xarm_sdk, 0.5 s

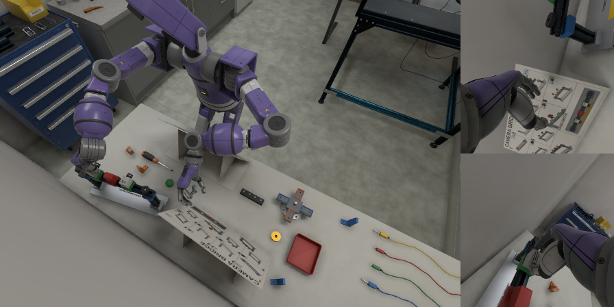R 639 -145 238, 0 -2 -100, 20 -98 2, 24, tips 15 27 124, 24 67 125, 6 67 125, -10 43 55. L 516 277 222, 20 59 -78, -95 32 0, 53, tips 15 -12 124, 23 -81 125, 6 -81 125, -10 -40 66. Base. Camera 725 544 1063, -45 -25 -85, -50 87 1
right.set_servo_cartesian([638.7, -144.8, 237.6, 178.9, 0.3, 11.6])
right.set_gripper_position(216)
right.move_thumb(15.2, 27.4, 123.8)
right.move_index(23.8, 66.6, 125.2)
right.move_middle(6.0, 66.8, 125.0)
right.move_ring(-10.1, 42.8, 55.3)
left.set_servo_cartesian([515.7, 277.0, 222.1, -179.6, 38.6, -108.4])
left.set_gripper_position(472)
left.move_thumb(14.6, -12.5, 124.2)
left.move_index(23.4, -80.6, 125.1)
left.move_middle(6.3, -81.0, 124.7)
left.move_ring(-9.9, -40.3, 66.0)
base.move(0.0, 0.0, 0.0)

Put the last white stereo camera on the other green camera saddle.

right.set_servo_cartesian([638.8, -145.1, 232.6, 178.8, 0.2, 11.6])
right.set_gripper_position(84)
right.move_thumb(17.5, 48.4, 117.3)
right.move_index(22.4, 55.1, 122.2)
right.move_middle(5.7, 56.5, 121.3)
right.move_ring(-10.0, 42.0, 55.9)
left.set_servo_cartesian([515.8, 277.1, 222.0, -179.6, 38.6, -108.5])
left.set_gripper_position(473)
left.move_thumb(14.7, -12.9, 124.2)
left.move_index(23.4, -80.2, 125.1)
left.move_middle(6.2, -80.5, 124.7)
left.move_ring(-9.9, -40.4, 65.9)
base.move(0.1, 0.0, 0.0)
